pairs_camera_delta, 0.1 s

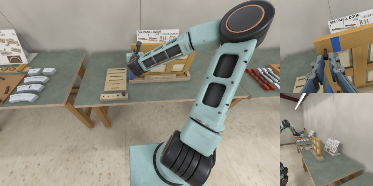R -36 -269 727, -7 -54 84, 100 -6 4, 12. Base. Camera 729, 0 -61 -79

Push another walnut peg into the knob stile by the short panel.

position x=-1 y=-5 z=+4 grip=-12 | base forward=+0 left=+0 turn_left=+0.0
